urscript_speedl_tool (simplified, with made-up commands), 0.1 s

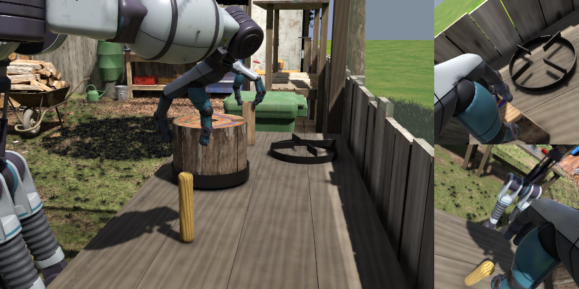R -73 237 963, 0 100 0, -92 0 38, 71, tips 21 13 153, 30 103 154, 5 104 154. L 128 306 1848, 0 100 0, -99 0 12, 43, tips 22 -25 153, 32 -85 154, 4 -91 155. Base. Camera 1344, 0 26 97, 100 1 0

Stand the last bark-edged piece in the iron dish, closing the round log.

right: speedl(in_tool([0.000, 0.000, 0.000, 0.00, 0.00, 0.00]), a=5)
right: rq_move(103)
right: set_thumb([0.000, 0.000, 0.000])
right: set_index([0.000, 0.000, 0.000])
right: set_middle([0.000, 0.000, 0.000])
left: speedl(in_tool([0.011, -0.005, -0.174, -0.02, 0.00, 0.09]), a=5)
left: rq_move(194)
left: set_thumb([0.000, 0.000, 0.000])
left: set_index([0.000, 0.000, 0.000])
left: set_middle([0.000, 0.000, 0.000])
set_base([0.000, 0.000, 0.00])
